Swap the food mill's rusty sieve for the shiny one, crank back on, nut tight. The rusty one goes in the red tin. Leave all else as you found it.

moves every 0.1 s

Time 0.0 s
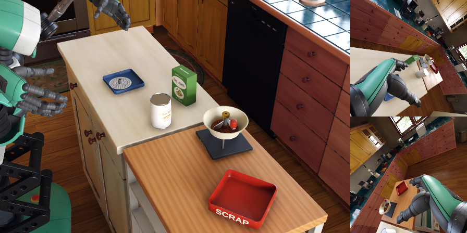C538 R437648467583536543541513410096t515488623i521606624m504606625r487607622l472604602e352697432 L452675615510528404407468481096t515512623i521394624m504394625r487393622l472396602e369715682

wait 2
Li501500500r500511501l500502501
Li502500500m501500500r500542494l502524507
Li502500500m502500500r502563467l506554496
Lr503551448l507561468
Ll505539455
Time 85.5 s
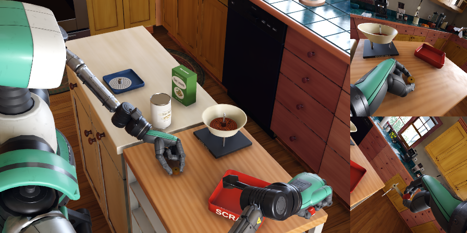C538 R580685405543590511560462570010t515532624i523558626m506556625r490543556l478541551e490657317 L509731484529564429407501463008t516469624i516438625m507455563r490457556l478458550e411662552

L500500499499499500500t500496499i500504499
Lt500501500i500499500
Lt500501500
Lt500502500i500498500
L500500500t500502500i500498500
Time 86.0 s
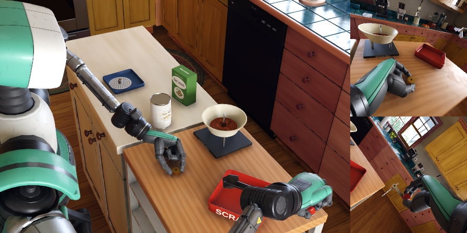C538 R580685405543590511560462570010t515532624i523558626m506556625r490543556l478541551e490657317 L509731484529564429407501463012t516472624i516435626m507455563r490457556l478458551e411663552

Lt500506500i500494500m500500502r500501502l500501501
Lt500508500i500492500m500501506r500503503l500500503
L500499500t499506500m500502507r500502506l500502505
L500495500m500501507r500501504l501502509
L500490500i499499500m500500506r500500503l500502508
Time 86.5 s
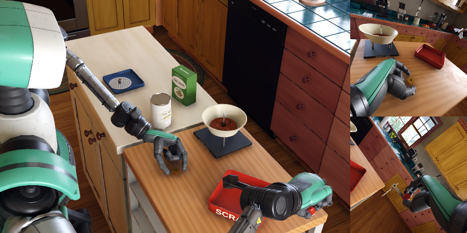C538 R580685405543590511560462570010t515532624i523558626m506556625r490543556l478541551e490657317 L509729484529564429407500462022t515479624i516427626m507457571r490460561l479461558e411662552

L501483500502501501500r500499504l500500504
L501478499506502502500l500500501
L502478499511503503500r500500502
L502481499514503504500r500500502e508484501
L501483498516503505500e511484501
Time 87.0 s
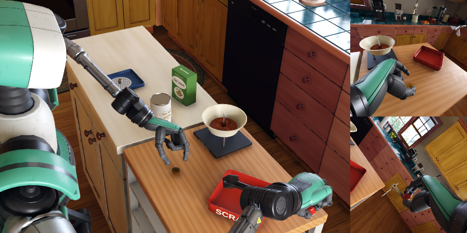C538 R580685405543590511560462570010t515532624i523558626m506556625r490543556l478541551e490657317 L510720483523576439406501466023t515479624i515427626m507457574r491459565l479461560e412655552

L501483498516503506500
L501485498514503505500
L501488498511502504500
L500493499507501502500
hold
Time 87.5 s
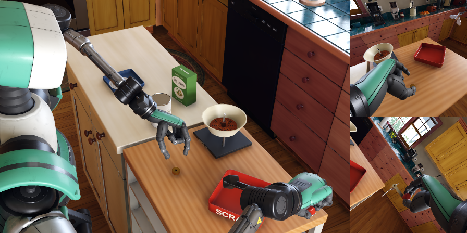C538 R580685405543590511560462570010t515532624i523558626m506556625r490543556l478541551e490657317 L509715483515588454405500470023t515479624i515427626m507457574r491459566l479461560e417650552

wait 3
Lt500501500i500499500m500500501
Lt500508502i501491502m499499511
Lt500519502i503480501m498486535
Lt500527499i507474499m497457547
Lt500524497i506480498m498443538
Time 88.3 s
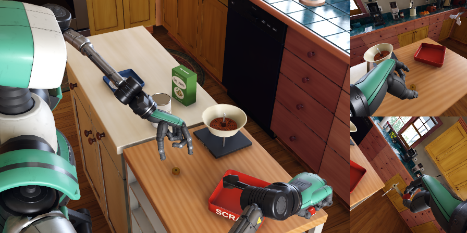C538 R580685405543590511560462570010t515532624i523558626m506556625r490543556l478541551e490657317 L509715483515588454405501470057t515497626i518407627m505443609r491459566l479461560e417650552

Li506487497m502458517
Lm503475502
Lm502489499
Lt500501500
hold
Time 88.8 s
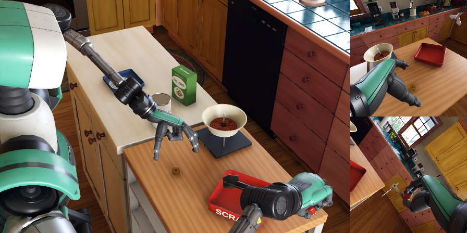C538 R580685405543590511560462570010t515532624i523558626m506556625r490543556l478541551e490657317 L509715483515588454405501470096t515512623i524394624m506394625r491459566l479461560e417650552

hold
hold
L503495502t500495501i500510501m500505500
L506490505t500490501i500515501m500511500
L511481511t500489501i500515501m500512500
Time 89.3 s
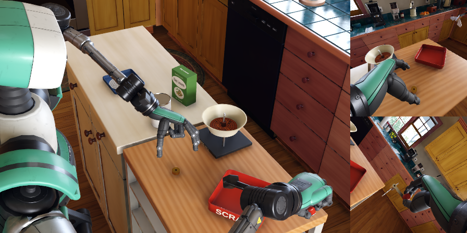C538 R580685405543590511560462570010t515532624i523558626m506556625r490543556l478541551e490657317 L511712484515588454405500470086t515505624i524407625m506402625r491459566l479461560e417649552

L516473517t500488500i500513500m500512500
Rt503526490 L522468522502501500500t500488500i500513500m500512500
L526468525505502501500t500488500i500512500m500512500
L531472528509503502500t500487500i500512500m500512500
L533479530512504503500t500489500i500505500m500512500e525481494
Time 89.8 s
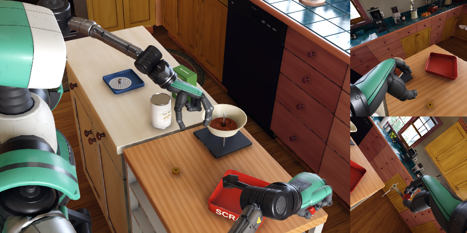C538 R580685405543590511560462570010t515532624i523558626m506556625r490543556l478541551e490657317 L524697497512591461404501473049t515486624i524426625m506420625r491459566l479461560e419644552

L532486529515505503500t500490500i500505500m500511500
L530491527516505503500t500492500i500503500m500505500
L529495525516506503500t500497500i500503500m500504500
L528496525516506503500t500501500i499500500m501500500
L527500525516506502500t501496499i500503499m500504499r500500499l500500499
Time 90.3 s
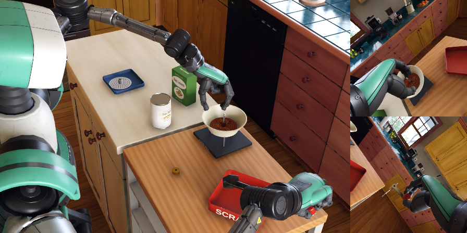C538 R580685405543590511560462570010t515532624i523558626m506556625r490543556l478541551e490657317 L539693512503599487401501484035t515479624i523429625m507429625r491459566l479461560e434636548

L525505523515505502500t500498500i500501500m500501500r500501500e524490489
L518515516511504502500t501495500i500502500m500502500e520495491
L510522509506502501500t501489498i499505500m500505499r499500498l501500498
L503523504t500501500i500499500m500499500r499500500l501500500
L500516501501500499500l500500501
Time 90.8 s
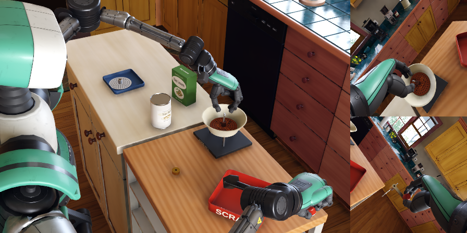C538 R580685405543590511560462570010t515532624i523558626m506556625r490543556l478541551e490657317 L545702519500600500401500489025t516472624i523432625m506432625r490460565l479461559e443636544

L499508499
hold
L500500500
hold
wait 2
L501505500
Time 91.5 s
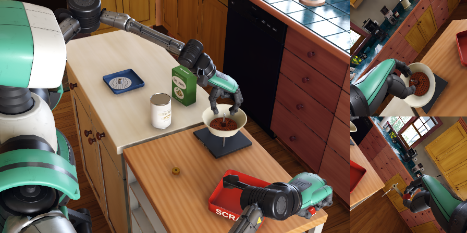C538 R580685405543590511560462570010t515532624i523558626m506556625r490543556l478541551e490657317 L545703519500600500401500489032t515477624i524430625m506429625r490460566l478461560e443637545

L503511500
L503518500
Rt505527489 L501521500t500497500i500502500m500502500
L499518501t500495500i500504500m500504500
L499513501m500504500
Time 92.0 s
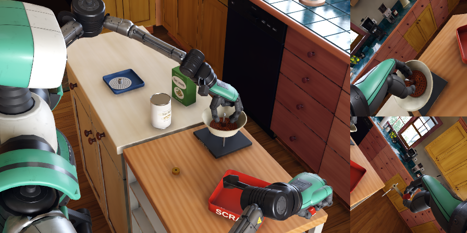C538 R580685405543590511560463570010t515532624i523558626m506556625r490543556l478541551e490657317 L546712519500600500401500489028t515474624i524431625m506431625r490460566l478461560e445640544

Lt500496500i500504500m500504500
L500502499t500497500i500504500m500504500
Lt500497500i500504500m500504500
Lt500497500i500504500m500504500
Lt500497500i500504500m500504500
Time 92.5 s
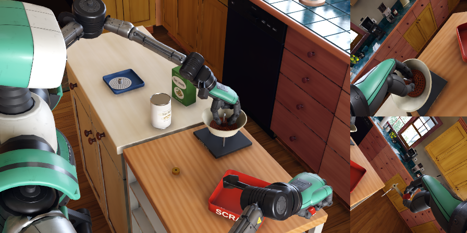C538 R580685405543590511560462570010t515532624i523558626m506556625r490543556l478541551e490657317 L547714519500600500401500489017t515469624i524437625m506437625r490460566l478461560e446641544

Lt500496500i500504500m500504500
Li500504500m500505500
Lt500501500i500504500m500505500
Li500505500m500505500
Li500505500m500499500
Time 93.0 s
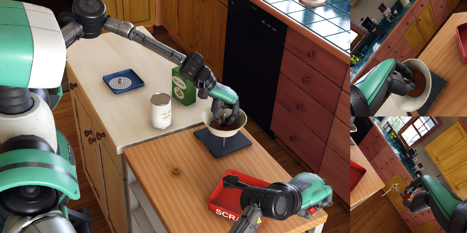C538 R580685405543590511560462570010t515532624i523558626m506556625r490543556l478541551e490657317 L546713519500600500401500489010t515469624i524444625m506444626r490460566l478461560e446641544

Li500505500m500499500
Lt500497499i500501499m500502499
Lt500490497i499503498m500506498r500500499l501500498
Lt501489497i499503498r500500497
Lt501489497i499505498m499505498l501499497
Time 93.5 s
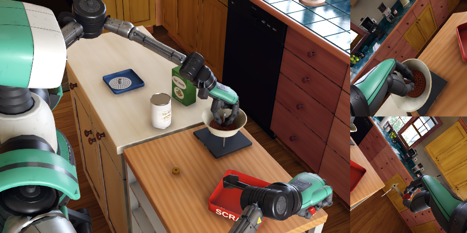C538 R580685405543590511560462570010t515532624i523558626m506556625r490543556l478541551e490657317 L546714519500600500401500489007t515467624i524446625m507445625r490460565l479461558e446641544

Lt501487497i498506498m499506498r500500497
Lt501487496m499506497r500500497l501499497
Li498507498m500507497
L499497501r500500497l500500498
L500492501r500499497l500500498
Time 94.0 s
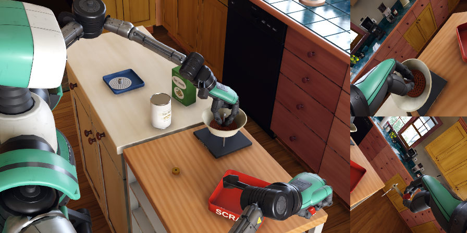C538 R580685405543590511560462570010t515532624i523558626m506556625r490543556l478541551e490657317 L546713519500600500401500489006t515466624i523446625m506445625r490460561l479460555e445641544

L500484500e498492500
L500477500r500499497l500499498e497489500
L500473500t501486496l500499498
L500471500t501487496r500499498
L500472499t501486496l500499499
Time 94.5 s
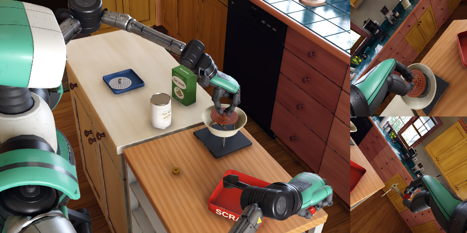C538 R580685405543590511560462570010t515532624i523558626m506556625r490543556l478541551e490657317 L546702519500600500401500489006t515466624i523446625m507445625r490459557l478459552e444636544

L501473495t501484495i498508496m499508496r500498499
L501479485t501482494i498509496m499509495
L503487469e512489491
L504495456e518488487
L505499448e524490483
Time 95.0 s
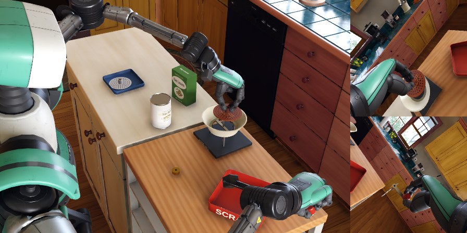C538 R580685405543590511560463570010t515532624i523558626m506556625r490543556l478541551e490657317 L548694507500600500401500489006t515466624i523446625m506446625r490457556l478458551e447632541

L505499445e527492480
L505500445e527492478
L505503446e528493475
L505507446e528497474
L504511447e529500471
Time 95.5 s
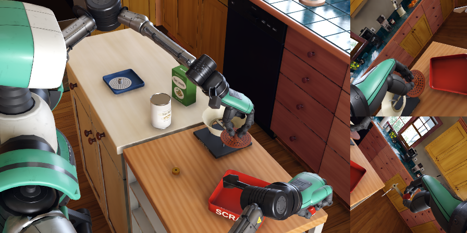C538 R580684405543590511560462570010t515532624i523558626m506556625r490543556l478541551e490657317 L551695479500600501401500489006t515466624i523446625m506446625r490457556l478458551e462628529

L504518448e528504470
Rt504526490i498484493 L504522452e527509470
L504525458e524512472
L503522466e519509475
Ri496487495 L501517476
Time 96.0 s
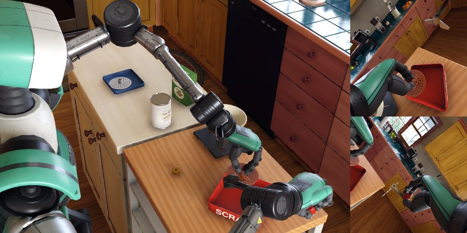C538 R580685405543590511560462570009t515532624i526557625m506556625r490543556l478541551e490657317 L553706455500600501401500489006t515466624i523446625m506446625r490457556l478458551e475632514

L501510486
hold
hold
L499499501
hold
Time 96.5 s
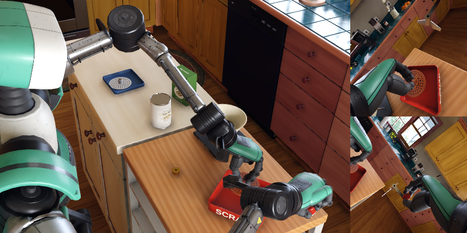C538 R580685405543590511560462570010t515532624i525558626m506556625r490543556l478541551e490657317 L553709452500600501401500489006t515466624i523446625m506446625r490457556l478458551e477634511

hold
Ri496486494 L501503502
L502509503
L502518504
L502524504499500500500
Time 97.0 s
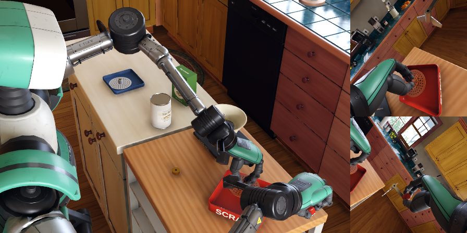C538 R580685405543590511560462570010t515532624i525558625m506556625r490543556l478541551e490657317 L554713453500600501401500489005t515466624i523446625m506446625r490457556l478458551e477636511

L501527503e504514498
L500527501e504512496
L499521499e504509495
L499515499
L499510500
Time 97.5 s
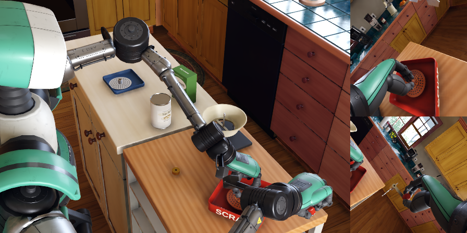C538 R580685405543590511560463570010t515532624i525558625m506556625r490543556l478541551e490657317 L554725453500600500401500489006t515466624i523446625m506446625r490457556l478458551e479642510

L500507500t501486495i499507497m500507496
Lt500495499i500502499m500502499
Rt505526490i496485494 L499501500500499500500t500501500i500499500m500499500
Lt500501500i499498500m500499500
Lt500502500i499498500m500498500
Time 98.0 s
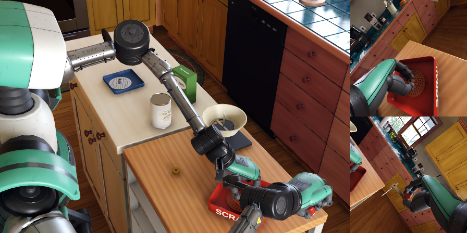C538 R580685405543590511560462570010t516532624i525558626m506556625r490543556l478541551e490657317 L554727453501600500401501488009t515468624i524445625m506444625r490457556l478458551e479643510

Lt500502500i500497500m500498500
Lt500505500i500492500m500492500r500501501l500501501
Lt500510500i500485500m500485500r500501502l500500503
Lt500508500i500488500m500488500r500502506l500501504
Lt500504500r500501504l501502506
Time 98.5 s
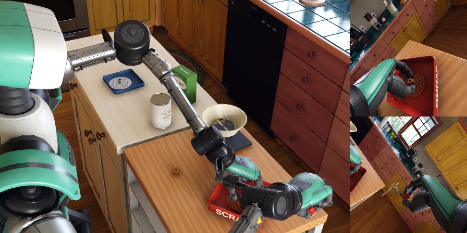C538 R580685405543590511560462570010t516532624i525558626m506556625r490543556l478541551e490657317 L554727454500600500401500488031t515477624i523431625m506431625r490459559l478459554e479643509

Lr500503504
L500496500t500499500r500502503l500500502
L500489500r500501503l500500502
L500478502
L498466504
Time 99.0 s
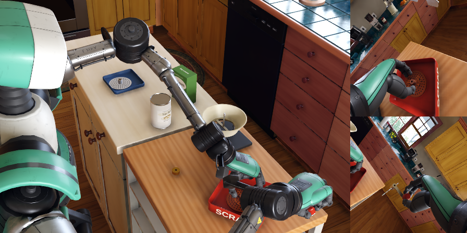C538 R580685405543590511560462570010t516532624i525558626m506556625r490543556l478541551e490657317 L554723454500600500401500488033t515477624i524429625m506429625r490461564l478460559e478641510

L493459510r500499501e488474513
L486456520r500499501
L481458529r500499501
L479459534501500500500r500500501
L477465538501499498500
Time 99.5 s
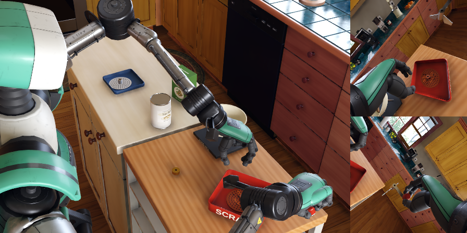C538 R580685405543590511560462570010t516532624i525558626m506556625r490543556l478541551e490657317 L547701465501600500401501488032t515477624i524429625m506429625r490460565l478460559e467629523

L476472542502499497500e461486534
L476481547503499495500e458493534
L477489551503499493500e455502534
L477497552503498492500e453510533
L478499553504498492500e451514530
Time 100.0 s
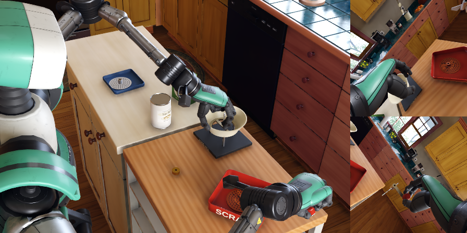C538 R580685405543590511560462570010t516532624i525558626m506556625r490543556l478541551e490657317 L535692489512599505402513486032t515477624i524429625m506429625r490460566l478460559e445627541

L478500551504498492500e449524528
Ri496484493m499490495 L477499551504498492500e446531524
L475500551504498493500
L474500550503498494500
L473500549502498496500
